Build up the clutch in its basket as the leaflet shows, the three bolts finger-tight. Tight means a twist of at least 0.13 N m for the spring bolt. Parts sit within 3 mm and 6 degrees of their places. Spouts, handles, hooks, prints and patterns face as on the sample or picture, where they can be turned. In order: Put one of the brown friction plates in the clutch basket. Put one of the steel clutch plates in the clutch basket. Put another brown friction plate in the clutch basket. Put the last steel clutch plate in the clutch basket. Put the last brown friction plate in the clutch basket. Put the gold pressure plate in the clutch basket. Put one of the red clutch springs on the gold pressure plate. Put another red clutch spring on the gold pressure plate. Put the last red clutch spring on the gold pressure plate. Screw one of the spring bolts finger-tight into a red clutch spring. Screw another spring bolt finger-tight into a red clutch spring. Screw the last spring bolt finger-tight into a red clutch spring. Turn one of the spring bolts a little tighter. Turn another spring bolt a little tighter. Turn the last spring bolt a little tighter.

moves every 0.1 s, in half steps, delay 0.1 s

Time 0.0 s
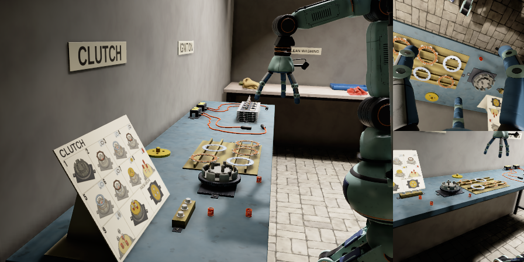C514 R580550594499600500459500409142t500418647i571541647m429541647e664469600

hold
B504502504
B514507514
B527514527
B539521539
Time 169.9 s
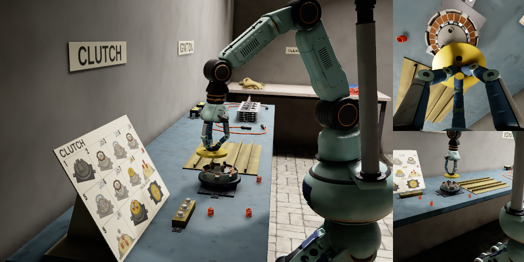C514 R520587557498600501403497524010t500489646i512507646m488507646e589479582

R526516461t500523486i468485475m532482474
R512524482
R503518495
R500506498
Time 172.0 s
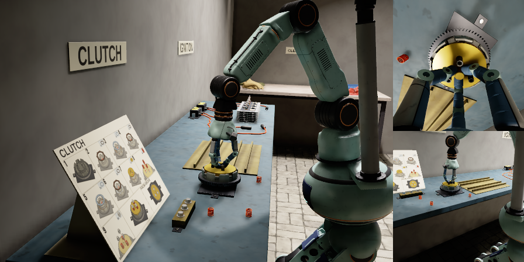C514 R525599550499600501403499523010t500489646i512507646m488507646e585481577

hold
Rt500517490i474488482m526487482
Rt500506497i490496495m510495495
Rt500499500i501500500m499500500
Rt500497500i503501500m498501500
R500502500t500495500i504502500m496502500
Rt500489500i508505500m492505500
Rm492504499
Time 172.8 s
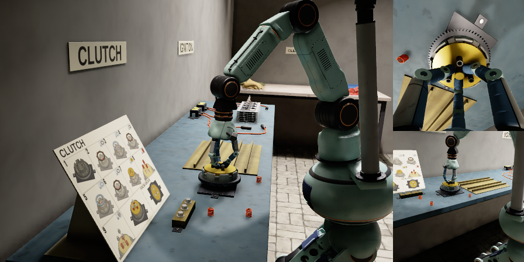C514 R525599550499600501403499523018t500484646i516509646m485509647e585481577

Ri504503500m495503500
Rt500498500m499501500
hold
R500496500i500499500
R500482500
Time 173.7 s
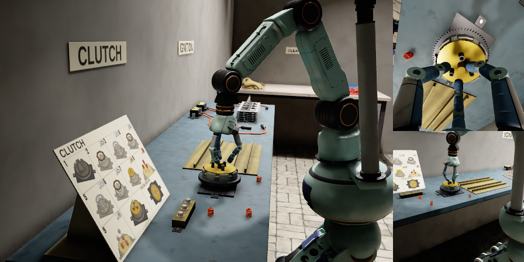C514 R528594551499600501402499521032t500476646i521512647m479512647e590479579

R594496530500482498500
R594518530500482498500
R586536529499484498500
R567548522499486498500
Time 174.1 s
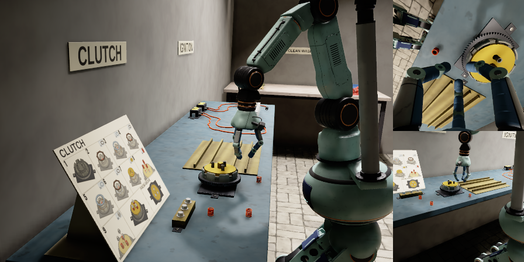C514 R547593557498600500400498508032t500476646i521512647m479512647e604473585

R548552515500486498500
R532546512500490498500
R521534507500494498500
R512518503500496500500
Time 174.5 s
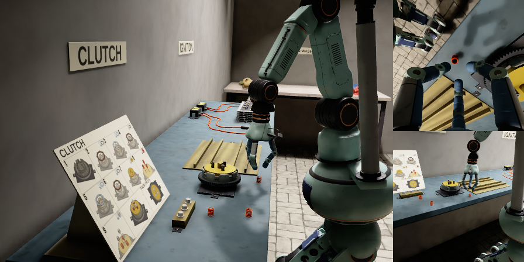C514 R558604560499600500400499499032t500476646i521512647m479512647e604473585

R504506501
hold
hold
R500518498
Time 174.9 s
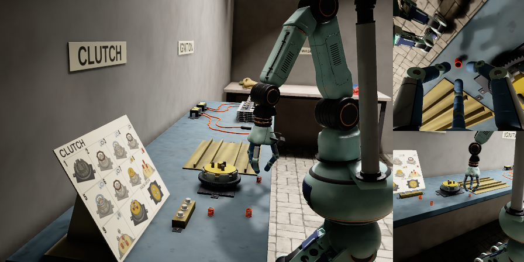C514 R560606561499600500400499497032t500476646i521512647m479512647e603473585

R500536498500500498500
R500538498
R500530498
R502516500
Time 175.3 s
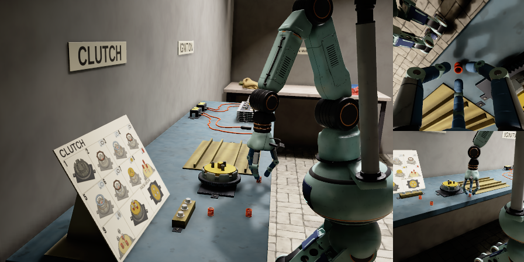C514 R560612560500600500400500497032t500476646i521512647m479512647e597475582

hold
R500500500
hold
Rt500504500i496498500m504497500
hold
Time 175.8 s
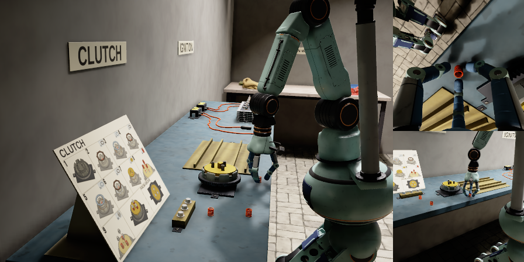C514 R560614560500600500400500497032t500476646i521512647m479512647e595476581

Rt500504500i496498500m504497500
Rt500504500i495498500m505497500
Rt500504500i496498500m505497500
Rt500504500i496498500m505497500
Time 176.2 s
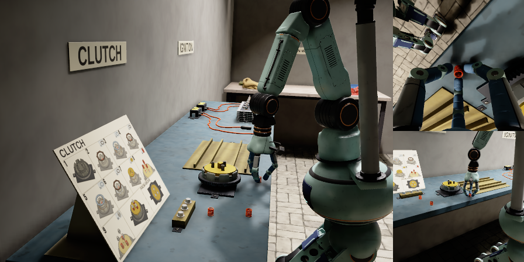C514 R560614560500600500400500497021t500481646i516509647m484509647e595476581

Rt500504501i496497500m505497500
Rt500504501i496497500m505497500
Rt500501499i497498498m503498498
Rt500506496i491495495m509495494
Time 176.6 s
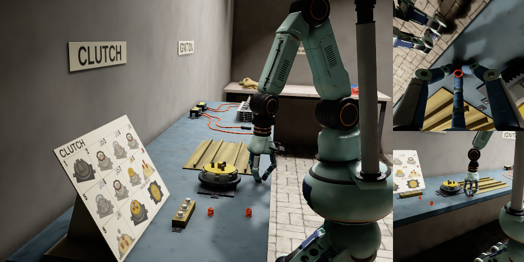C514 R560614560500600500400500497014t500484648i514507648m488507648e595476581

Rt500511493i485492490m515492490
Rt500513493i484492490m516491490
Rt500512494
Ri485492491
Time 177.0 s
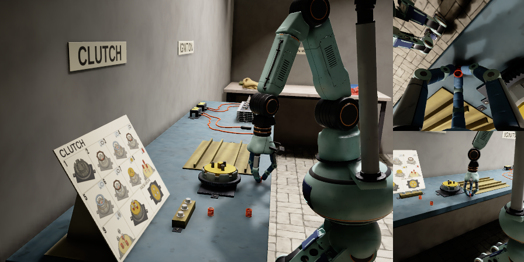C514 R560614560500600500400500497011t500485646i512507646m489506646e595476581

R500498500
R500486500
R500472500
R500470500
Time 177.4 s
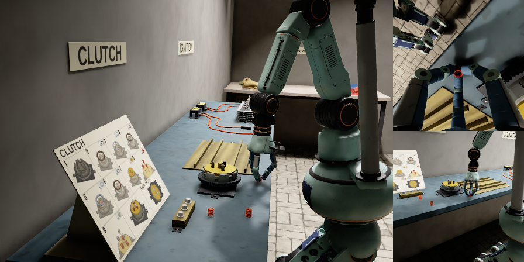C514 R560612560500600500400500497011t500485646i512507646m489506646e598475583

R500476500
R500488500
hold
hold
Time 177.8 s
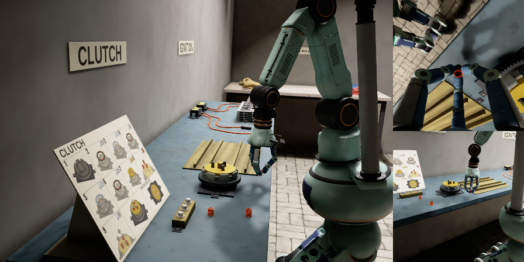C514 R560608560500600500400500497011t500485646i512507646m489506646e601473584

R486478497500488500500
R473456494500476500500
R465442492500468500500
R457438490500464498500
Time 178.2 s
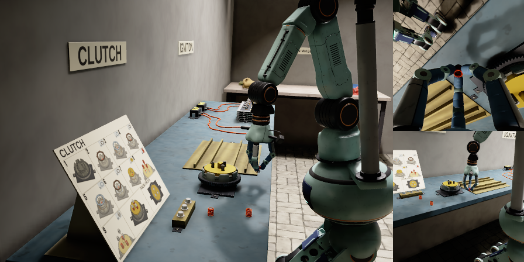C514 R557603560500600500401500488011t500485646i512507646m489506646e604473585

R446442487500462500500
R437452487500462500500
R431470486500464500500
R424482482500462500500
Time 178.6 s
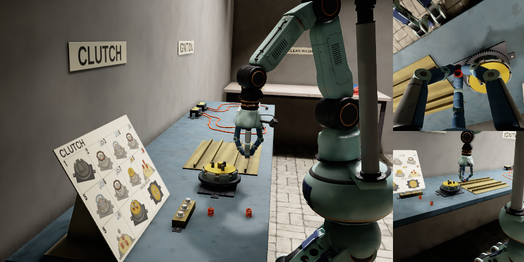C514 R546591557500600500408500461011t500485646i512507646m489506646e605472586

R422490482500462500500
R422496483500464500500
R424500484500466500500
R432506484500470502500
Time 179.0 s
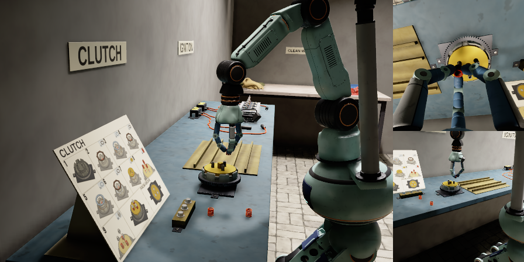C514 R527587553501600500425501434011t500485646i512507646m489506646e591478580

R453518489500482502500
R477526494
R492518498
hold
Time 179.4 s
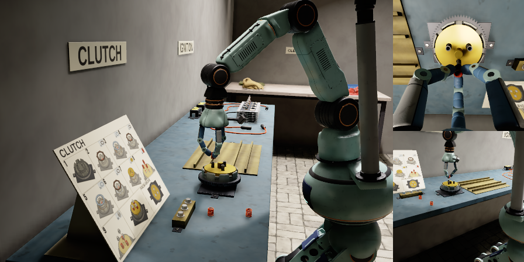C514 R518591551501600500433501426011t500485646i512507646m489506646e584482578

hold
R500500500
R500502500
R500508500
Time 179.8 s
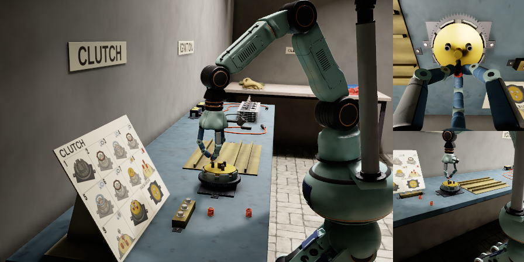C514 R518592551500600500432500426011t500485646i512507646m489506646e584482578

R500512500
R500516500500500502500
R500514500
R500508500
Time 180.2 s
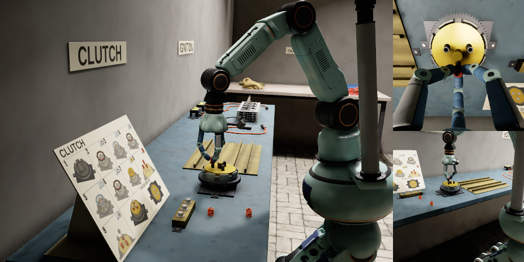C514 R518594551499600500432500426011t500485646i512507646m489506646e583482578

hold
hold
R500508500
R500516500
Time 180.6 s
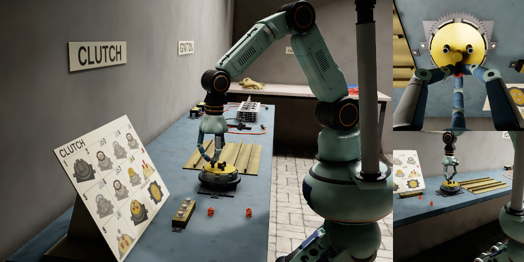C514 R518595551499600500432500426011t500485646i512507646m489506646e583483578

R500516500
R500512500
R500508500
hold
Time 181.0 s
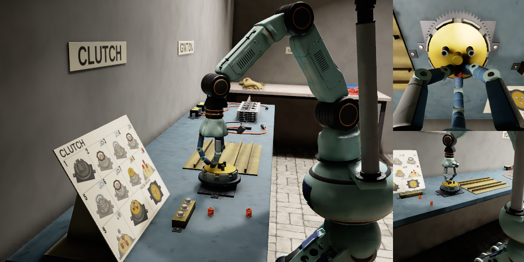C514 R518598551499600500432500426012t500485646i512507646m489506646e582483577

hold
Rt500506497i493496496m507495496
Rt500501500i499500500m501500500
Rt500498500i502501500m498501500
Rt500496500i503502500m497502500
Rt500493500i506503500m492504500
Rt500492500i507504500m492505500
Rt500496500i505503500m494504500
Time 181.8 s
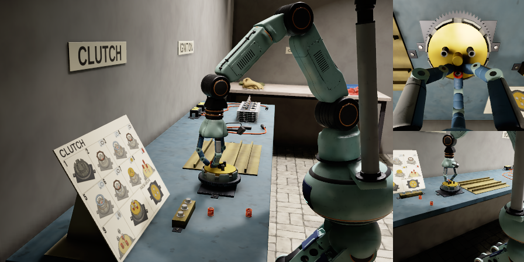C514 R518598551499600500432500426019t500481646i515509646m486508646e581484577

Rm498502500
R500490500
R500474500t500500501i500500501
R499466485
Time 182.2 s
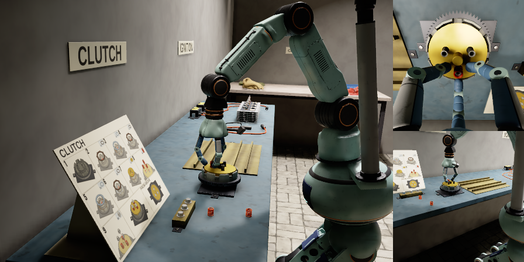C514 R518597551499600500432500426030t500477646i520512646m480512646e583483578

R496468458
R494478431
R493490410
R493498398
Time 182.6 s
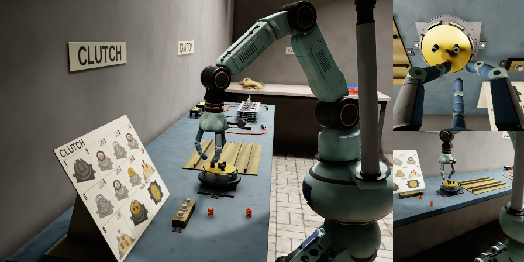C514 R517591540499600500432500426030t500477647i520512647m480512646e582484573

R494502394
R492504395
R491506397498500500500
R492516404
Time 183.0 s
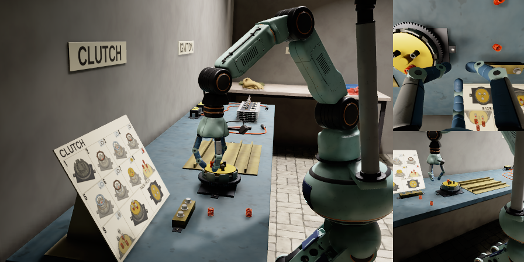C514 R516591520500600501432500426030t500477647i520512647m480512646e578489564

R494534412
R495550425
R495556443
R497550462
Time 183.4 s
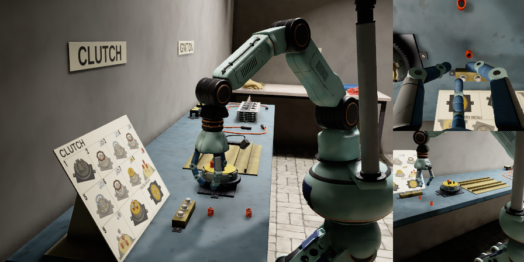C514 R514598501500600500432500426030t500477647i520512647m480512646e572499552

R497538477
R499524487
hold
R500502500
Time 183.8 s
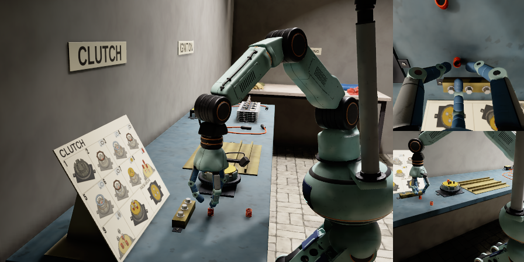C514 R514606495500600500432500426030t500477647i520512647m480512646e570505547

hold
R500500500
R502508500
R505526505
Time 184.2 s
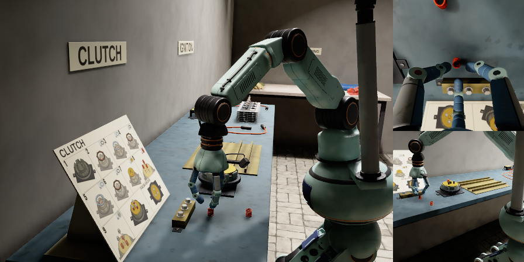C514 R514606495500600500432500426030t500477647i520512647m480512646e570505547

R507534506500500498500
R503532503
R501522502
hold
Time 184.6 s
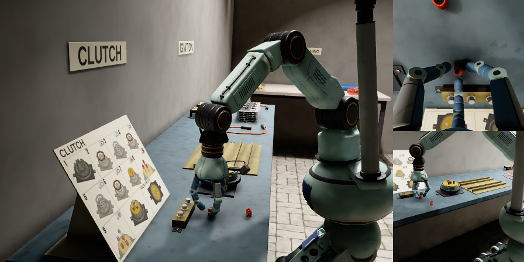C514 R515613495501600500432501426030t500477647i520512647m480512646e568507546

R500502500
hold
hold
Rt500506500i495497500m503498501
hold
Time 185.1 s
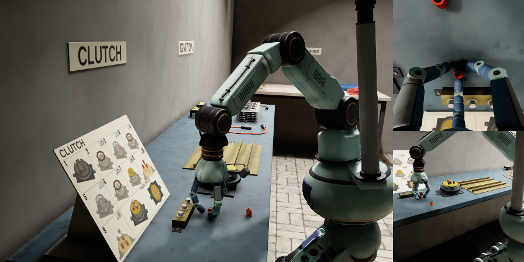C514 R515614495501600500432500426030t500477647i520511647m480512646e568507546

Rt500506500i495497500m504497500
Rt500506500i495497500m505497500
Rt500506500i495497500m505497500
Rt500506500i495497500m505497500
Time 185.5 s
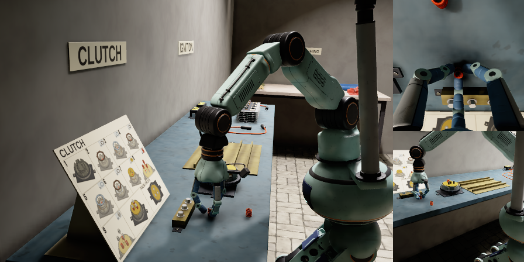C514 R515614495501600500432500426015t500485647i514508647m485509647e568507546

Rt500502499i498499499m502499499
Rt500506496i492495495m508495495
Rt500510494i486492491m514492491
Rt500513493i483490489m518490489
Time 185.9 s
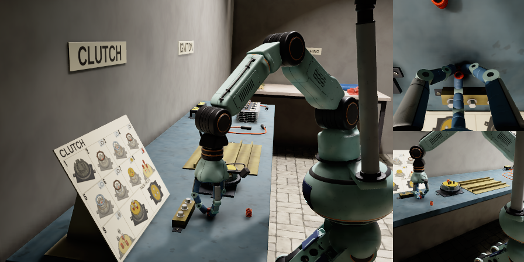C514 R515614495501600500432500426013t500487647i512507647m486508647e568507546

hold
Rm516491491
R500492500
R500478500
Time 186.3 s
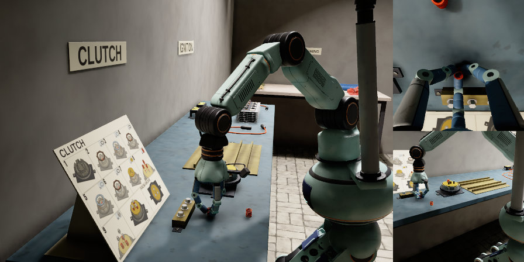C514 R515614495501600500432500426011t500487646i512507646m487507646e568507546

R500470500
R500472500
R500482500
hold
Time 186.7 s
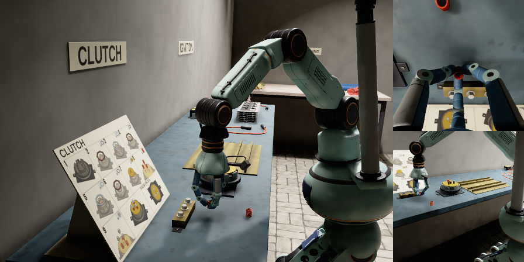C514 R515608495501600500432500426011t500487646i512507646m487507646e569505547

hold
hold
R504488517
R508474537
R512462554
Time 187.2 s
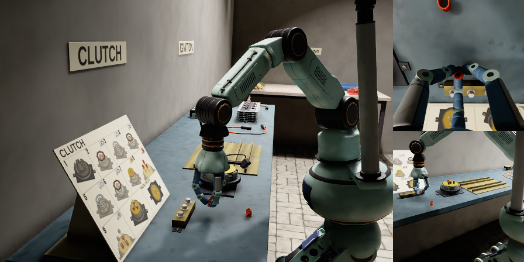C514 R515607497501600500432500426011t500487646i512507646m487507646e570503548

R515454567
R518448572
R520446579502500500500
R521452585
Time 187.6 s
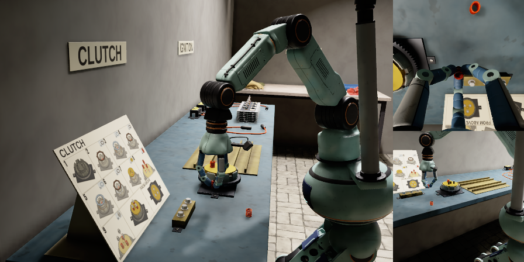C514 R519596513500600500432500426011t500487646i512507646m487507646e578490562

R520460587
R521472591
R521482593
R521488591
